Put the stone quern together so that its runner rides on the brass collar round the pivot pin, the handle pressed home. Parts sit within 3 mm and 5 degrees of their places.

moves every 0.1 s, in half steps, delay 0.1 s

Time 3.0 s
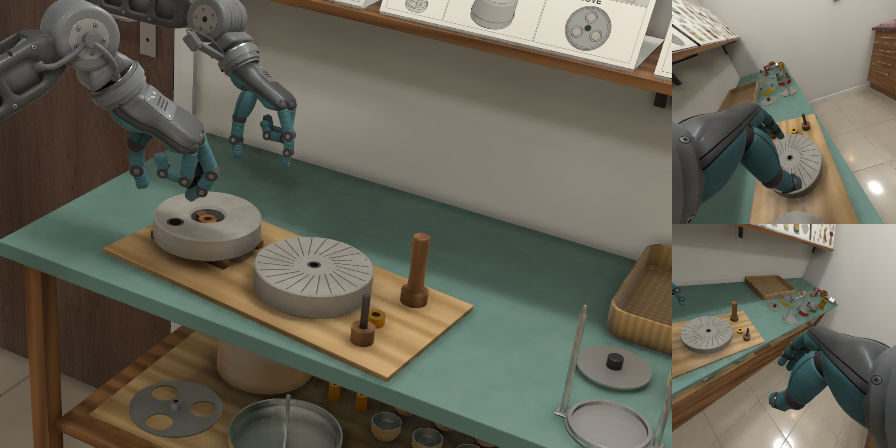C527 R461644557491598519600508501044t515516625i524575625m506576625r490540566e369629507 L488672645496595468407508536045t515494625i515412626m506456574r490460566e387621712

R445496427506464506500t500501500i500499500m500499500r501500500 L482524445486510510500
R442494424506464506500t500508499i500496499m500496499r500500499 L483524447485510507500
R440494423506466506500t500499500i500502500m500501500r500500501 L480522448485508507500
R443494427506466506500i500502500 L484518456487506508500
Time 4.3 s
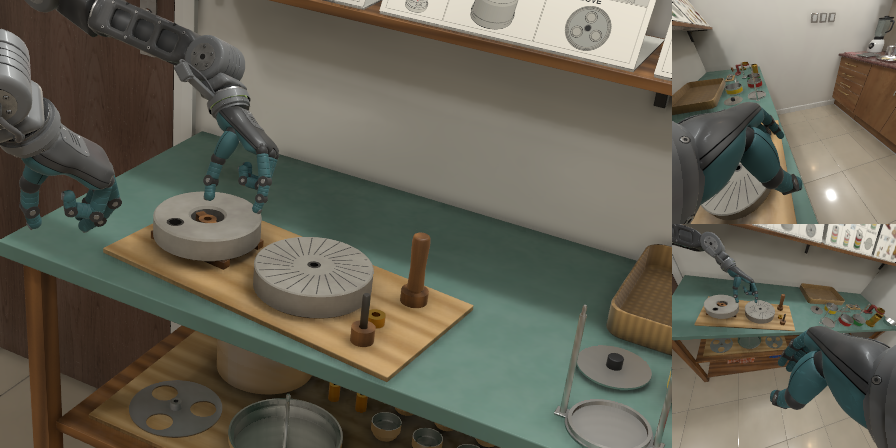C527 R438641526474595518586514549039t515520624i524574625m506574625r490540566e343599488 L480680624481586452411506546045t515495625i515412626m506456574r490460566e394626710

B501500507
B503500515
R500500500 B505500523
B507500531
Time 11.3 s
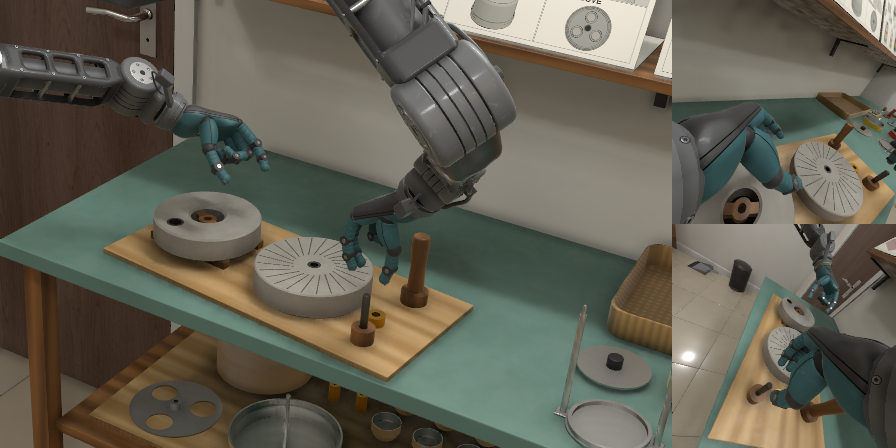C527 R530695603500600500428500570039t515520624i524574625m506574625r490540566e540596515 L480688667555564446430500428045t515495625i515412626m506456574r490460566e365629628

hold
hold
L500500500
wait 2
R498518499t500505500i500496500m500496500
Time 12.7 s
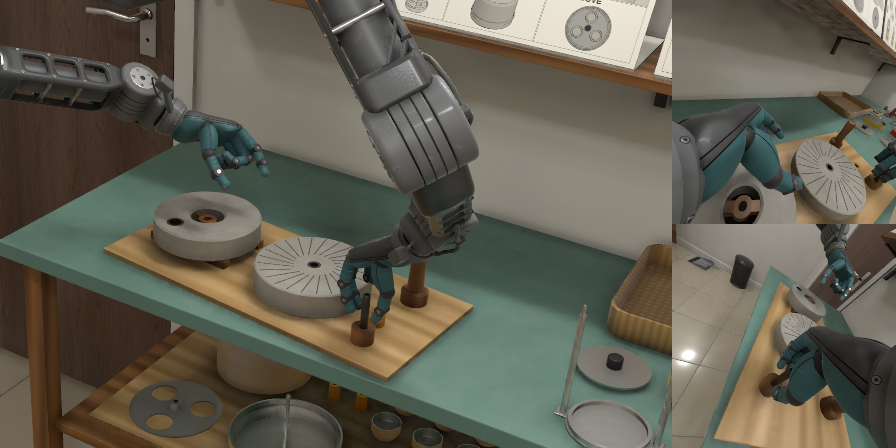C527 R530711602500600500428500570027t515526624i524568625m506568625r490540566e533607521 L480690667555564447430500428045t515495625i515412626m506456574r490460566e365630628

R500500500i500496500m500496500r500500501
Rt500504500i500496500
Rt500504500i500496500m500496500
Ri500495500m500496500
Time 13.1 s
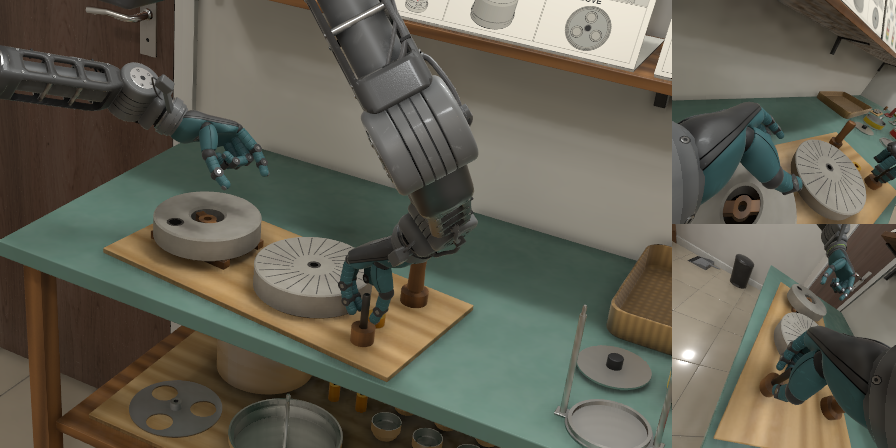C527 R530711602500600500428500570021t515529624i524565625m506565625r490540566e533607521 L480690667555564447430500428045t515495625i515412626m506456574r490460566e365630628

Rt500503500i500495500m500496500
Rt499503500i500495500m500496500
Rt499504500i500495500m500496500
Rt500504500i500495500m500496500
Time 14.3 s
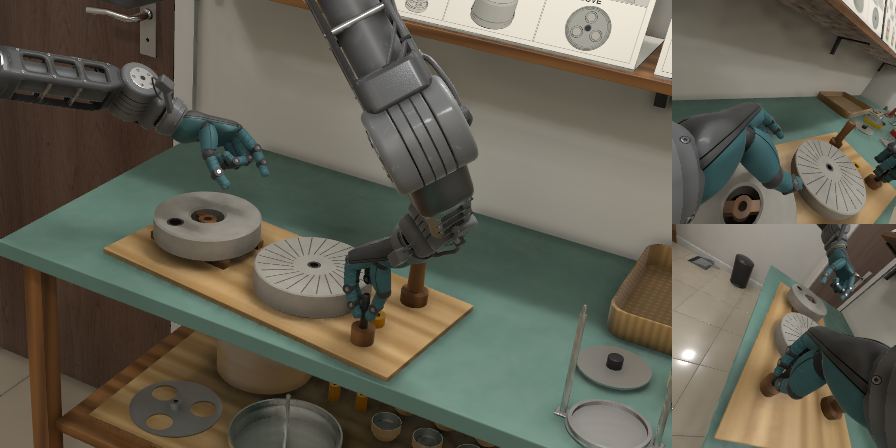C527 R530711602500600500428500570003t515537624i524554625m506557625r490540563e533607521 L480690667555564447430500428045t515495625i515412626m506456574r490460566e365630628

Rt500506498i499496499r500500497
Rt500507498m500496499r500500497
Rr500501497
R500496500m500495498r500501497
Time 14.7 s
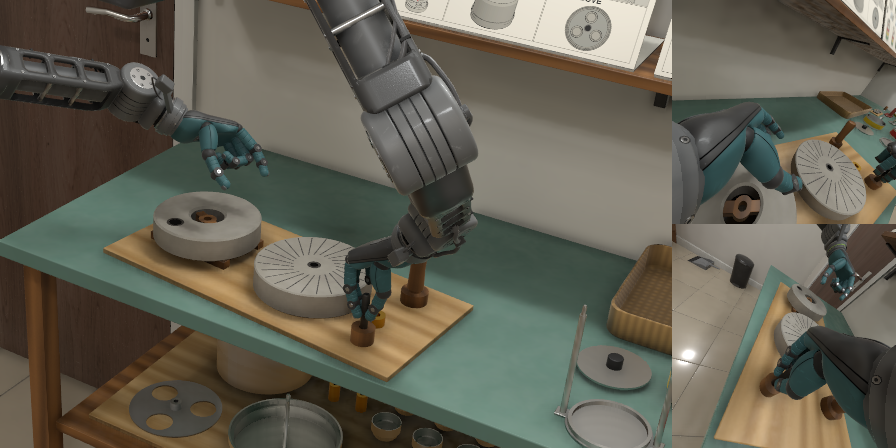C527 R530711602500600500428500570003t515537624i524554625m506557625r490540560e533607521 L480690667555564447430500428045t515495625i515412626m506456574r490460566e365630628

R500478500t501508498
R500456500r500501498
R499440504t500509497i499495498
R494436511t500510497m500494498r500502499
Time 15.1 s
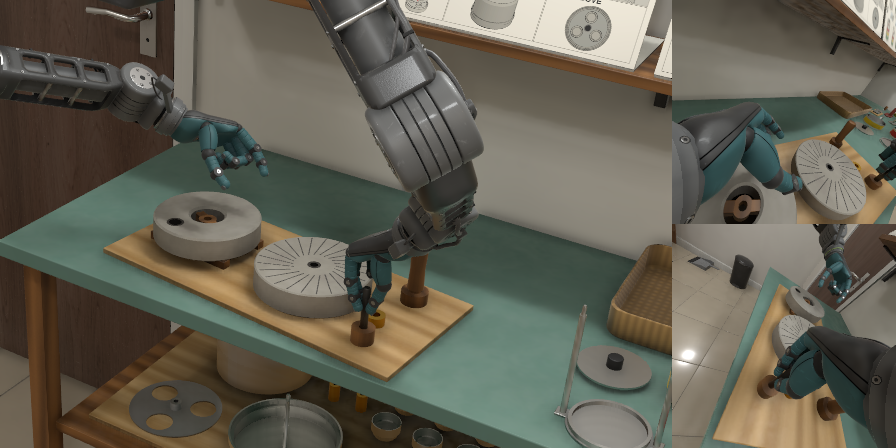C527 R530707602500600500428500570003t515537624i524554625m506557625r490542556e535604519 L480690667555564447430500428045t515495625i515412626m506456574r490460566e365630628

R483448534
R470466561
R456486586m499494497
R450498597
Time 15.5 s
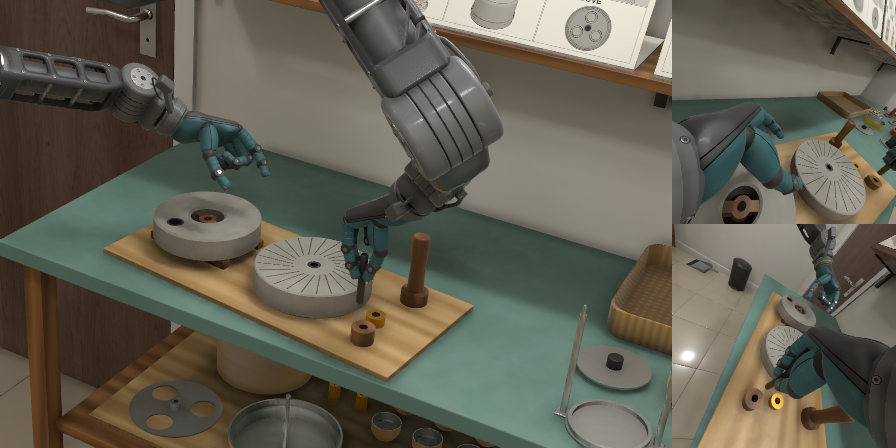C527 R527697609500600500428500570003t515537624i524553625m507557626r490544555e538602519 L480690667555564447430500428045t515495625i515412626m506456574r490460566e365630628

R453504596
R455504590
R464502570
R475500551
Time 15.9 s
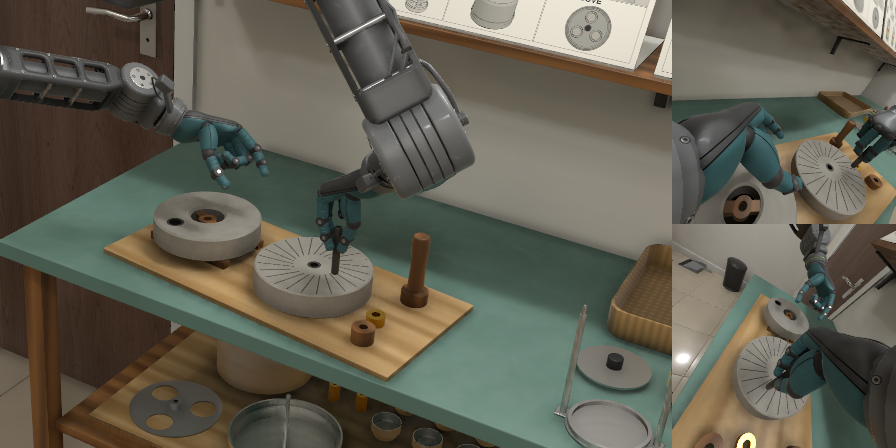C527 R517697628500600500428500570002t515537624i524553625m506556625r490544555e533614532 L480690667555564447430500428045t515495625i515412626m506456574r490460566e365630628

R489500524
R497500509
hold
hold
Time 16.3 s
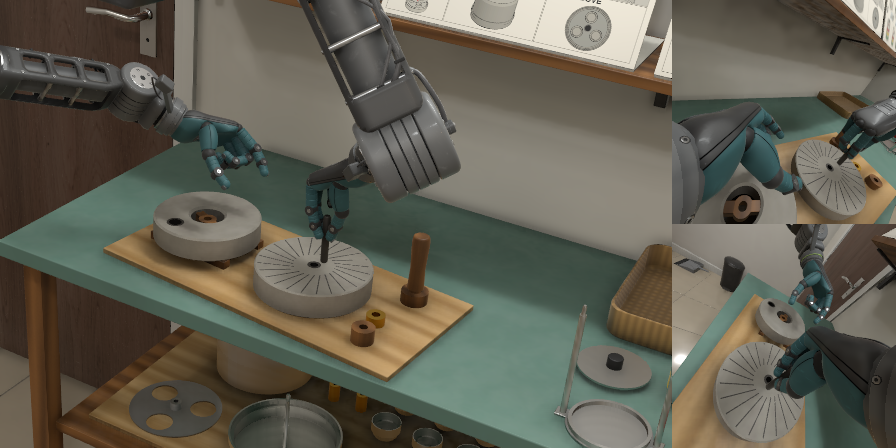C527 R514697635500600500428500570002t515537624i524553625m506556625r490544555e532618537 L480690667555564447430500428045t515495625i515412626m506456574r490460566e365630628

hold
R488504510503500499500
R476508519504500499500
R476514519504500499500
R488518509
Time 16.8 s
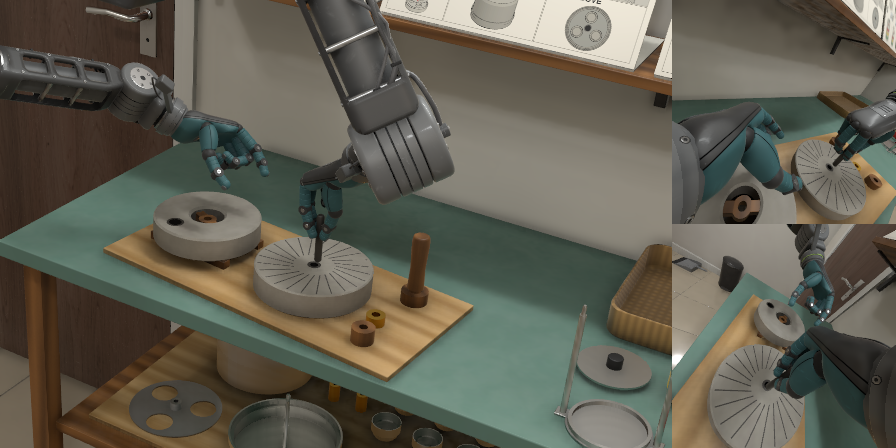C527 R511698637500600502428499570002t515537624i524553625m506556625r490544555e530619538 L480690667555564447430500428045t515495625i515412626m506456574r490460566e365630628

R497522503
R499522502
R500514500
hold
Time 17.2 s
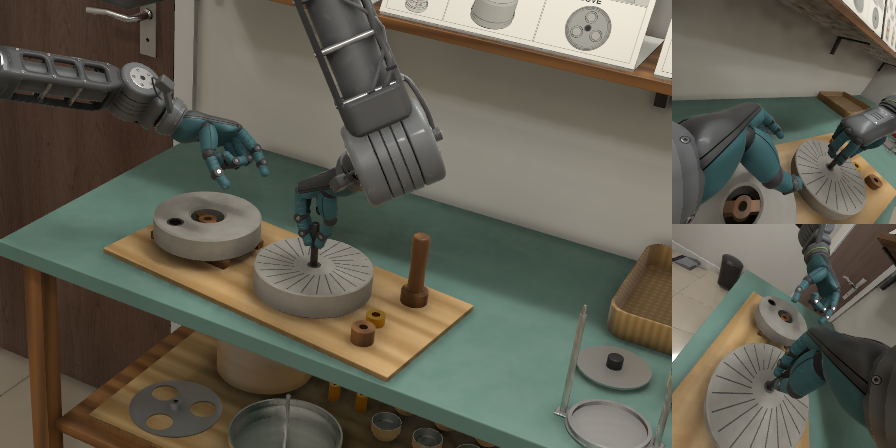C527 R510703638501600502428499570002t515537624i524553625m506556625r490544555e528621540 L480690667555564447430500428045t515495625i515412626m506456574r490460566e365630628

R500500500
hold
hold
hold
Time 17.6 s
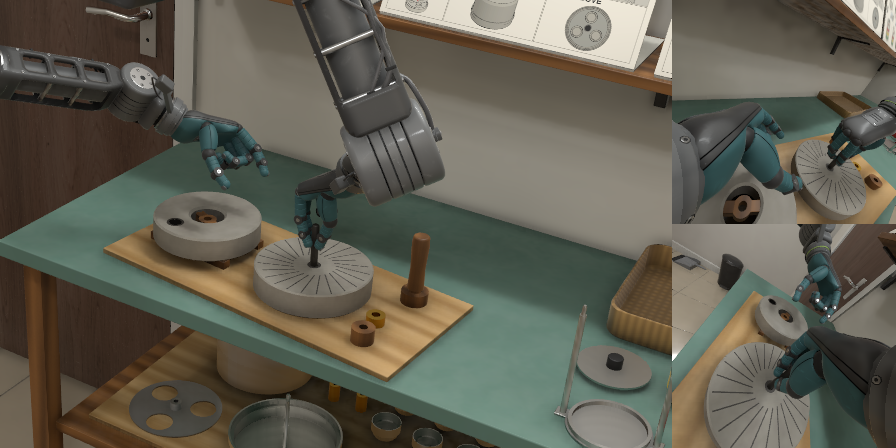C527 R510703638501600502428499570002t515537624i524553625m506556625r490544555e528621540 L480690667555564447430500428045t515495625i515412626m506456574r490460566e365630628

R502508501501500503500
R504518501501500504500
R504522501499500504500
R501518503499500504500
R500512500
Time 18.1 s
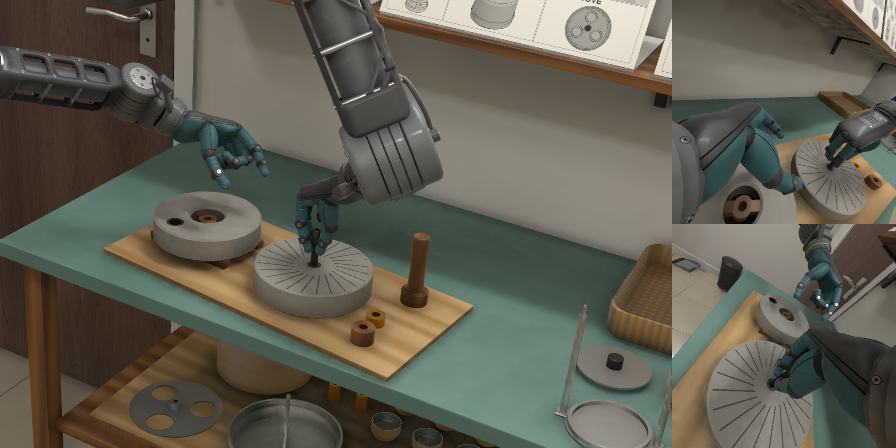C527 R510706638499600502429497570002t515537624i524553625m506556625r490544555e528622542 L480690667555564447430500428045t515495625i515412626m506456574r490460566e365630628

hold
R500500500
hold
Rt500508497i499497499m500495497
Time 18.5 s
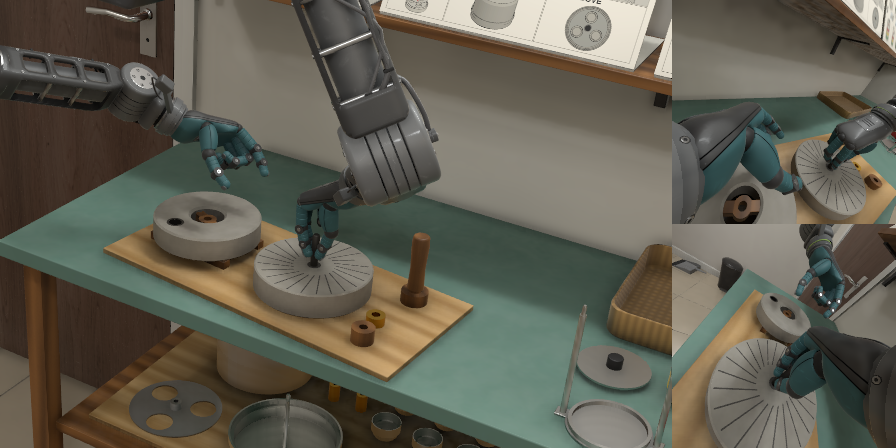C527 R510708638498600502429497570002t515537624i524553625m506556625r490544555e527622542 L480690667555564447430500428045t515495625i515412626m506456574r490460566e365630628

Rt500503499i500499500m500498499
R500498500t500499500i500501500m500501500
R500496500t500497500i500503500m500503500
R500494500t500495500i500505500m500505500
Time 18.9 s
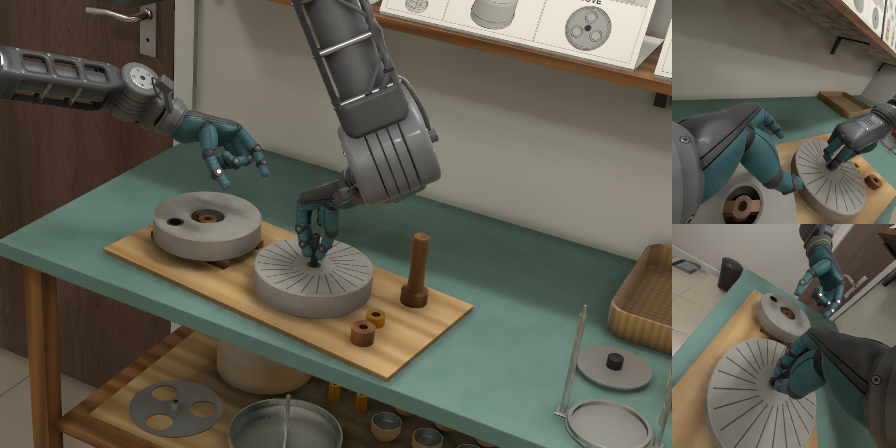C527 R510707638498600502429497570005t515536624i525554625m506558625r490544555e528622542 L480690667555564447430500428045t515495625i515412626m506456574r490460566e365630628

R500484500t500483500i502520500m500517500r500498504
R500472500i500518500r500497506
R501454498t500489500i499513500m500510500r500498507
R501444498t500497500r500499506e511488483
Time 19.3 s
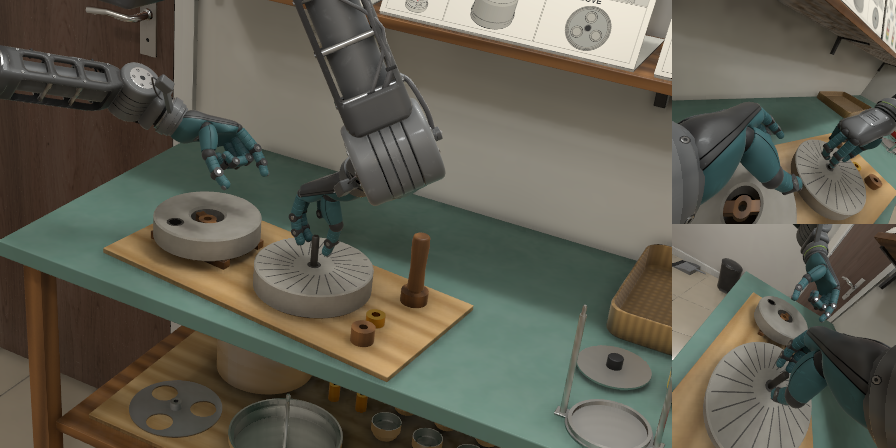C527 R510703638498600502429497570037t515521624i525572625m506573625r490541560e528621541 L480690667555564447430500428045t515495625i515412626m506456574r490460566e365630628

R500448500i499501500e507490486
R500460500r500500503
R499478502
R500492500r500500501
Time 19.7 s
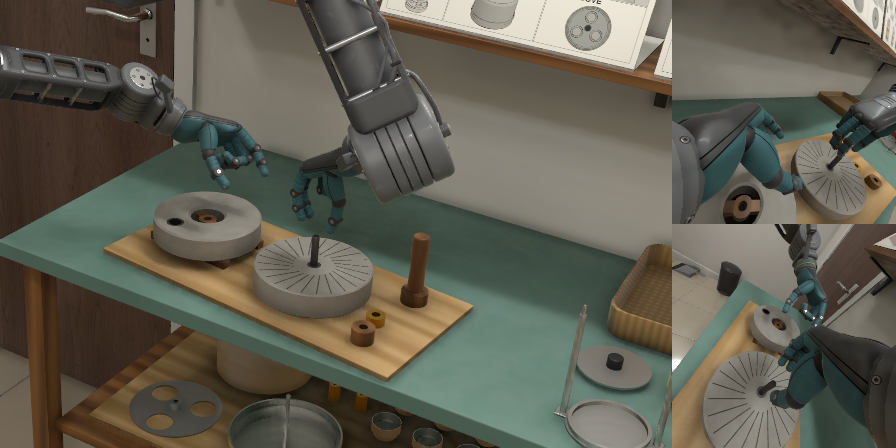C527 R511693638498600502429497570040t515519624i524574625m506574625r490541566e530619538 L480690667555564447430500428045t515495625i515412626m506456574r490460566e365629629

hold
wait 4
Rt500499500i500501500
Rt500494501i499507501m500492496
Rt500484502i496518502m499478482
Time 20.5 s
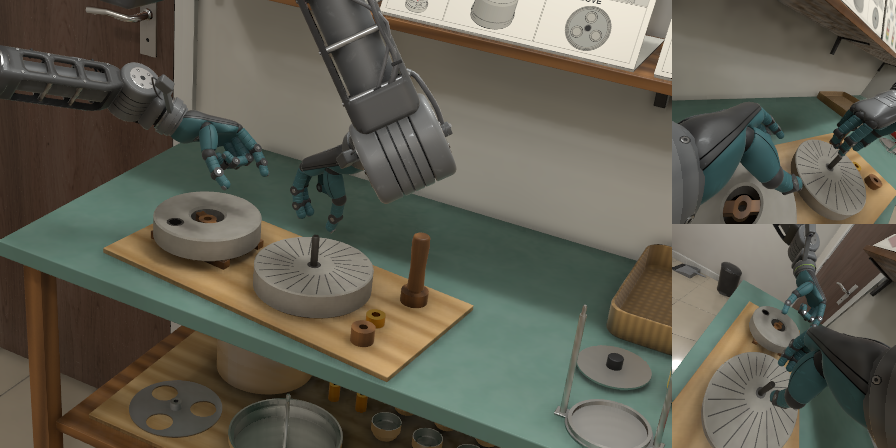C527 R510693638498600502428497570041t515519624i524575625m506574625r490541566e531619538 L480690667555564447430500428045t515495625i515412626m506456574r490460566e365629629

Rt500475500i494522500m500471462
Rt500476497i494521497m500481462
Ri495514497m501493472
Rt500493498
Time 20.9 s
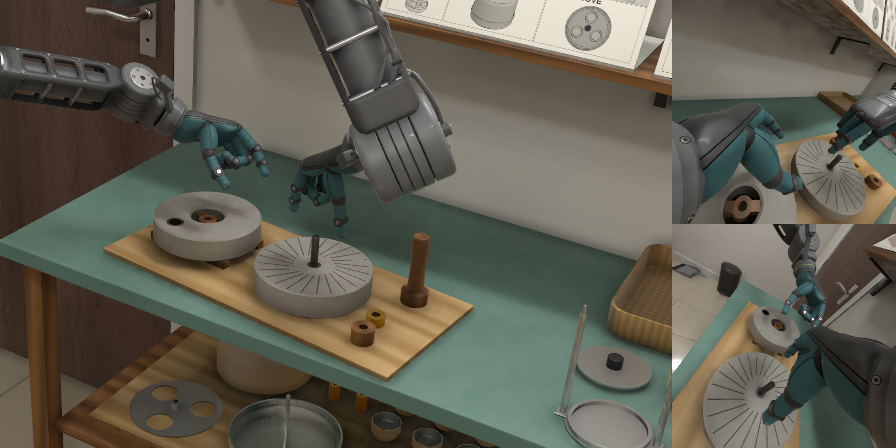C527 R510693638498600502429497570065t515492624i517601625m506544584r490541566e531619538 L480690667555564447430500428045t515495625i515412626m506456574r490460566e365629629

Rm501499494
Rm500500497
Rm500500498
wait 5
R504502495501508504500t500513501i500492501
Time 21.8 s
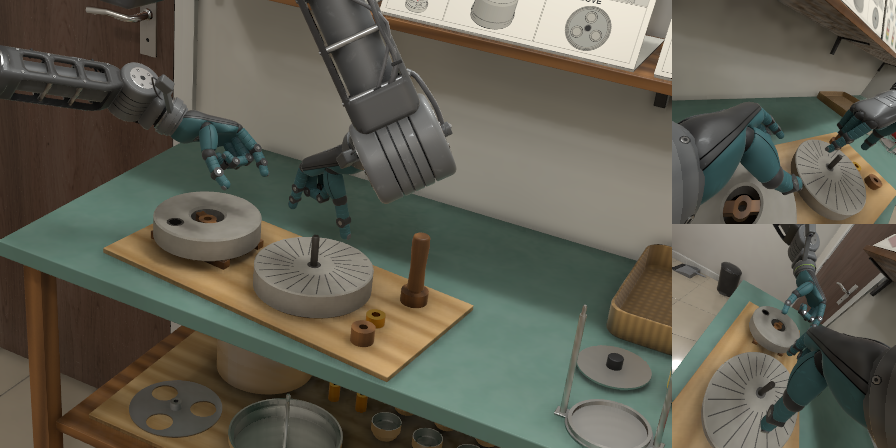C527 R510693638498600502428497570071t515488623i515604624m506544575r490541566e531619538 L480690667555564447430500428045t515495625i515412626m506456574r490460566e365629629

R508506490502516507500t500517501i500488501
R514512484501524509500t500515501i500489501
R517512483503530510500t500513500i500493499
R518514481502536511500t500513500i500492499
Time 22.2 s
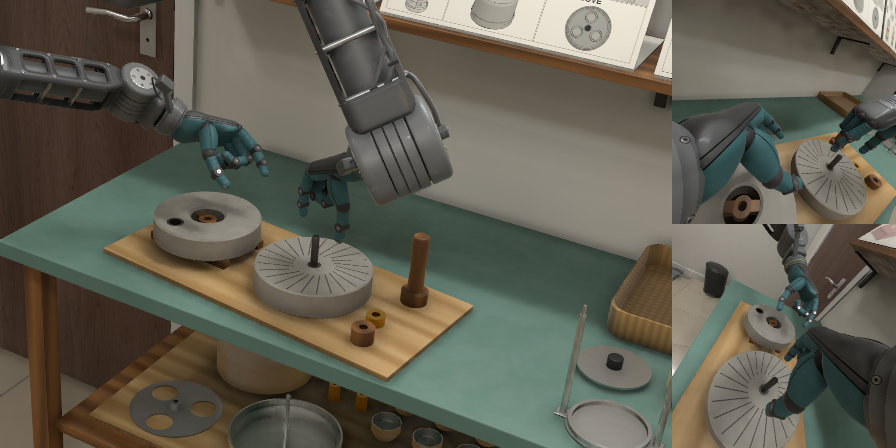C527 R512695636493600503438493578047t515505624i515591626m506544575r490541566e530618535 L480690667555564447430500428045t515495625i515412626m506456574r490460566e365629629

R516514478504538512500t500506500i500491499
R518514479504538512500t500504500i500490500
R519514477503536514500t500502500i500495500
R519514477503536514500t500499500i500499500
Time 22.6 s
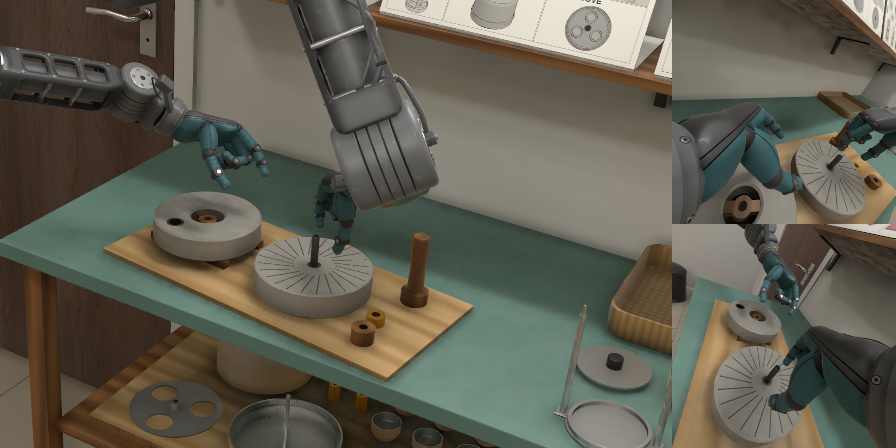C527 R516697632486599509462487591033t515514624i515580625m506544575r490541566e525616527 L480690667555564446430500428045t515495625i515412626m506456574r490460566e365629629

R519514477504538512500t500505500i500495500m500500498r500500499
R519514477502538511500t500501500i500498500m500500499r500499500
R519514477502538511500t500506499i500493499m500500499r500500499
R518512479504536512500t500499500i500501500m500500501r500500501
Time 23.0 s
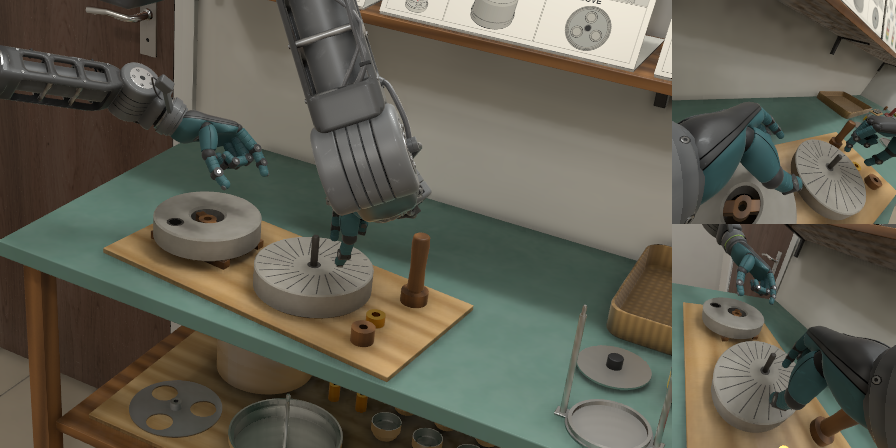C527 R519700628480597515488482598028t515517624i515576625m506544573r490540566e520615521 L480690667555564446430500428045t515495625i515412626m506456574r490460566e365629629

R516510478504536512500e459500477
R516510478502538513500
R516510480502538513500t500499500
R516510480504538512500
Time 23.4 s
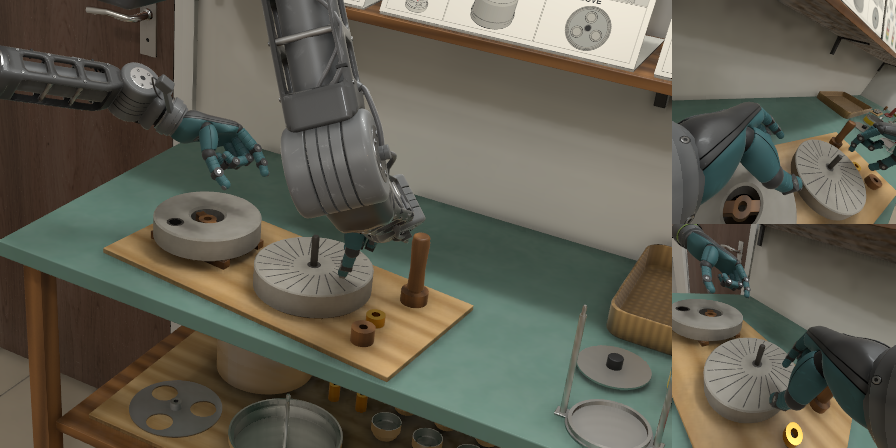C527 R522702623476594523516481597029t515516624i515577625m506544574r490540567e512615516 L480690667555564447430500428045t515495625i515412626m506456574r490460566e365630629

R516510480504536512500
R514510478502536511500
R516510478502538511500
R514510478504538512500
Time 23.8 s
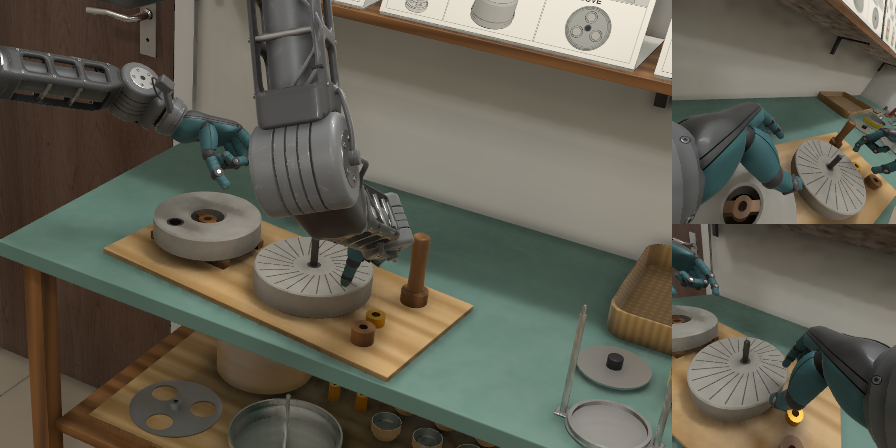C527 R526704620475592532542481589029t515516624i515577625m506544574r490540567e504615514 L480690667555564447430500428045t515495625i515412626m506456574r490460566e365630628

R514510478503538514500
R516508478504536512500
R514508479502536511500
R516508480502536511500
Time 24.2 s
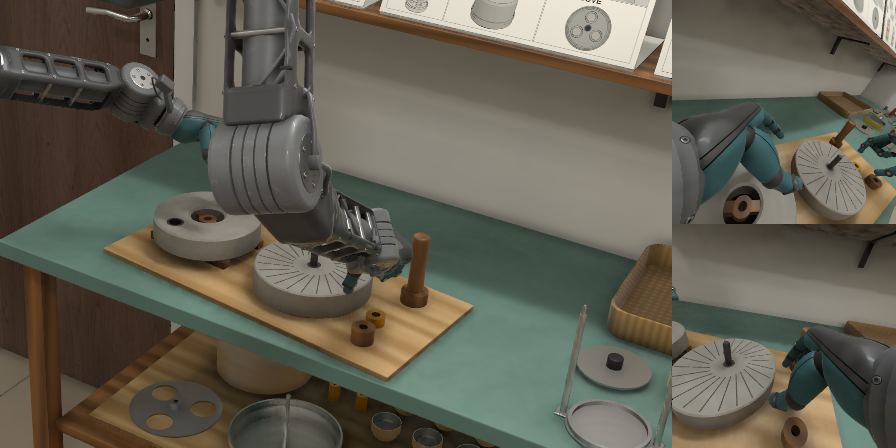C527 R529705616476588541565484574029t515516624i515577625m506544574r490540567e495615513 L480690667555564447430500428045t515495625i515412626m506456574r490460566e365630628

R514510479503538514500
R514510478504538512500
R514508478502538511500
R514508479502538513500
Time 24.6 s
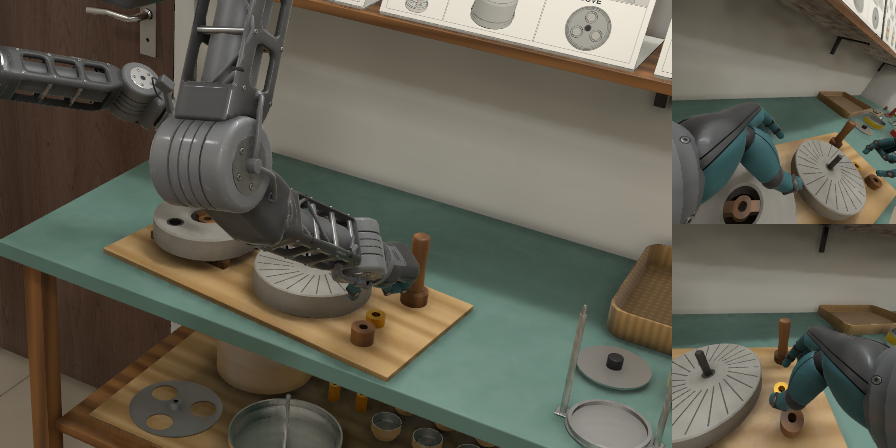C527 R532707611481585548584489553029t515516624i515577625m506544574r490540567e480617516 L480690667555564447430500428045t515495625i515412626m506456574r490460566e365630628

R513508481502536513500e431506543
R516508480502534511500e445504540
R516508480503532510500e451504542
R509508486503526510500e459504538
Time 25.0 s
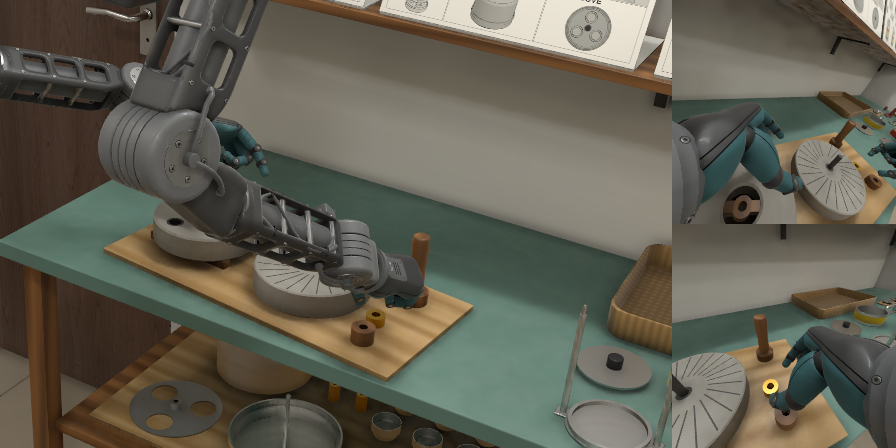C527 R536708607486583554595496530029t515516624i515577625m506544574r490540567e465618525 L480690667555564446430500428045t515495625i515412626m506456574r490460566e365629629

R505504491502520507500e471502528
hold
R503500499
hold
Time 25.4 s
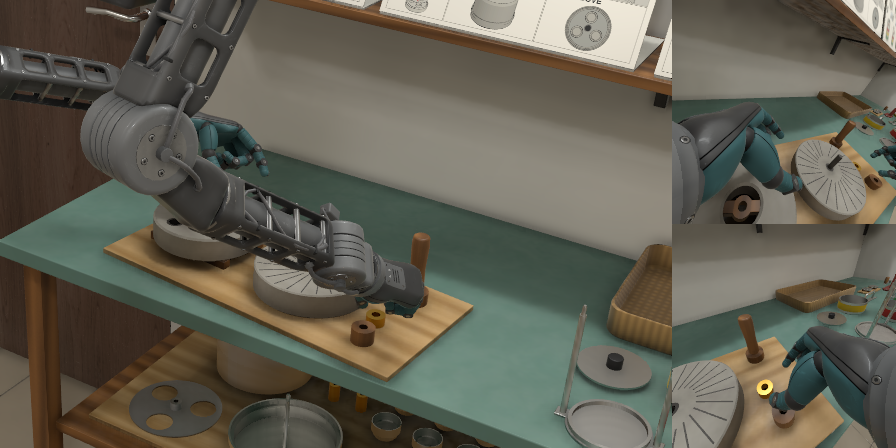C527 R537709606489582556598500519029t515516624i515577625m506544574r490540567e459619530 L480690667555564447430500428045t515495625i515412626m506456574r490460566e365630628

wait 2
R498514512t500501500i500499500
R496530524e523514508
R495540532e533518510
R493544531e534520512
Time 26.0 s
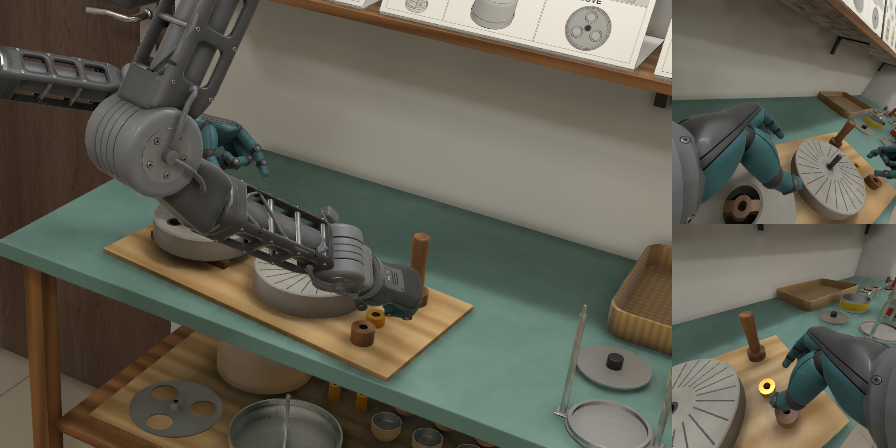C527 R536712608489582556598500519029t515517624i515577625m506544574r490540567e461620531 L480690667555564447430500428045t515495625i515412626m506456574r490460566e365629628

R494540528e529518515
R494532523e522514514
R498518512e514508509
R499508504e505502504
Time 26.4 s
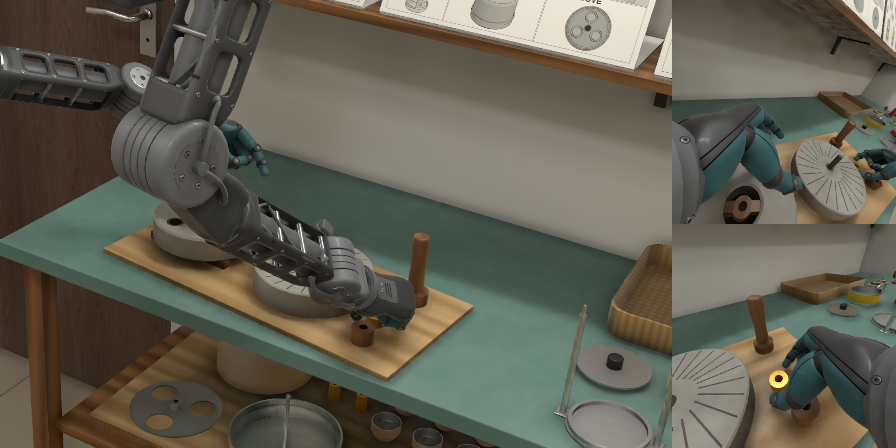C527 R535720614489582557598500519028t515517624i515576625m506544574r490540567e468624534 L480690667555564447430500428045t515495625i515412626m506456574r490460566e365629628

Re499500502
Rt500505500i500495500
hold
Ri500495500
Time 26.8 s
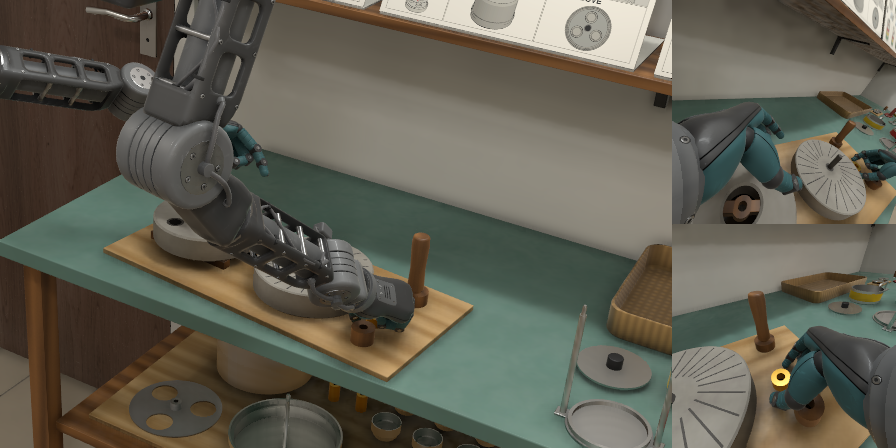C527 R535721614489582556598500519027t515518624i515575625m506544574r490540567e468624534 L480690667555564447430500428045t515495625i515412626m506456574r490460566e365629629

Rt500504500i500495500
Rt500504500i500495500
Rt500504500i500495500
Rt500504500i500495500
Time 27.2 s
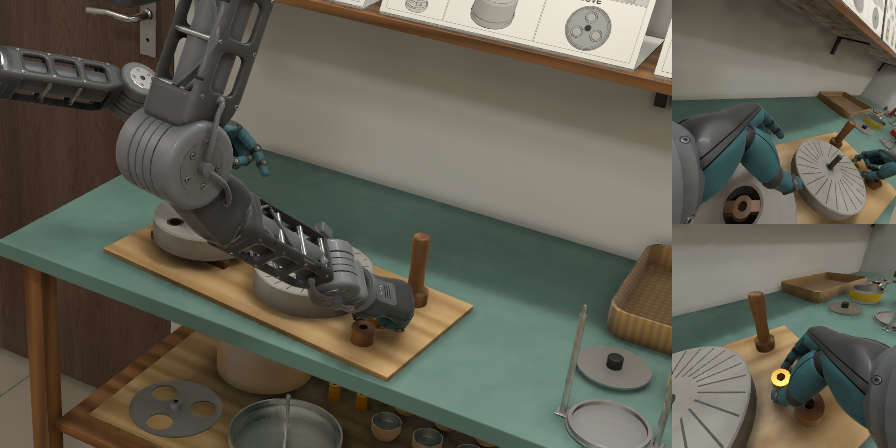C527 R535721614489582556598500519018t515524624i516569626m506544574r490540567e468624534 L480690667555564447430500428045t515495625i515412626m506456574r490460566e365629629

Rt500504500i500497500
Rt500503499i500496499r500500499
Rt501507498i501492497m500500498r500500497
Rt501511497i501488496m500500497
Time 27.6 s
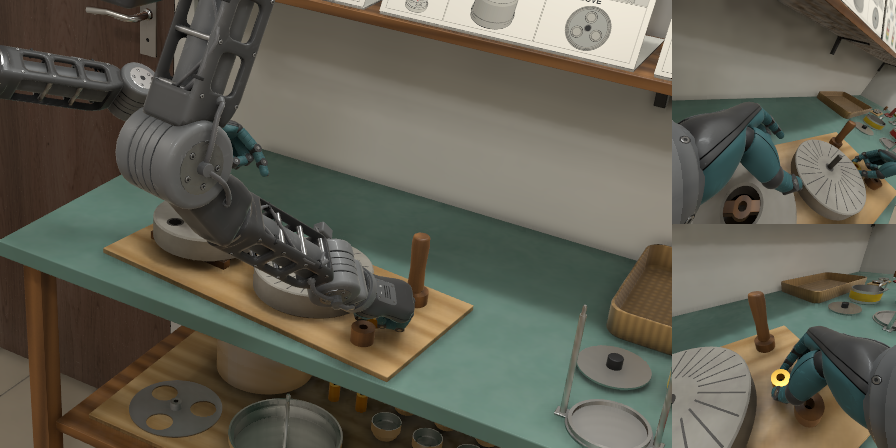C527 R535721614489582556598500519015t515525625i515567626m506544574r490540566e468624534 L480690667555564447430500428045t515495625i515412626m506456574r490460566e365629629

Rm500500497r500500497
Ri501490498m500500497r500500497
Rt501511498m500500497r500500497
Rm500500497r500500497
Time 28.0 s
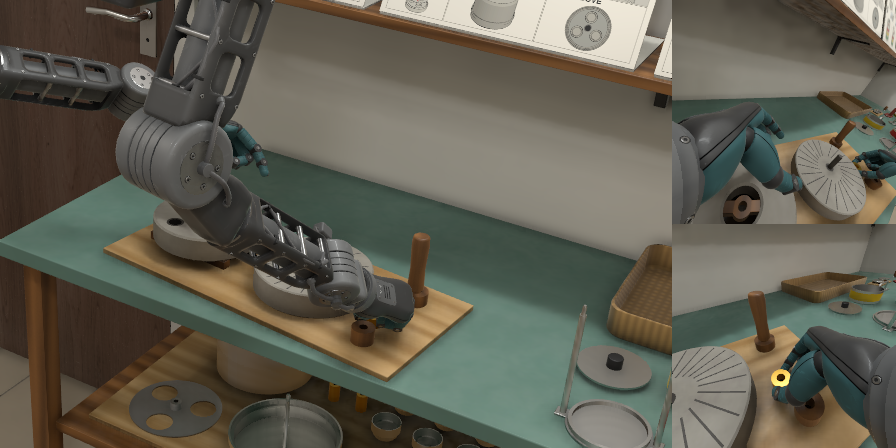C527 R535721614489582556598500519013t515526624i515565625m506544571r490540562e468624534 L480690667555564447430500428045t515495625i515412626m506456574r490460566e365629629

R500496500
R496480499m500500497r500501497e485494495
R492464497500498500500e478486486
R478454490500488500500m500500497r500501498e495476454
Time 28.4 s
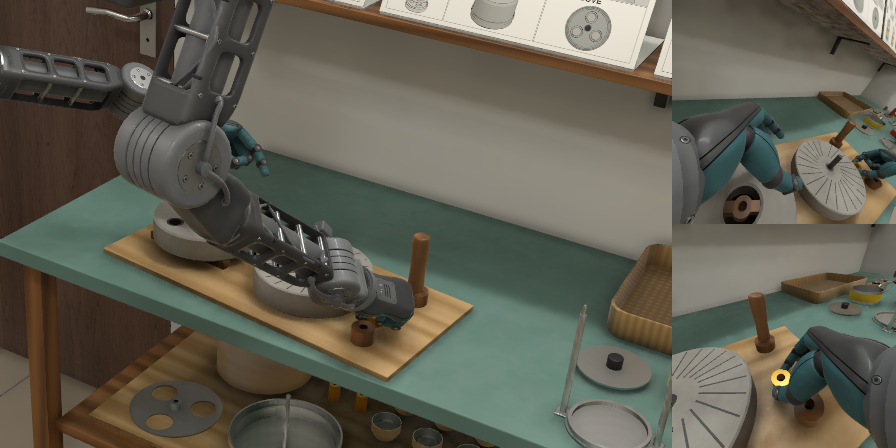C527 R535720614489582556598500519013t515526624i515566625m506544567r490541559e467624534 L480690667555564447430500428045t515495625i515412626m506456574r490460566e365629629

R466450483500476500500
R451448476500466500500m500501497r500501498
R444448478500464500500
R441450481502464501500
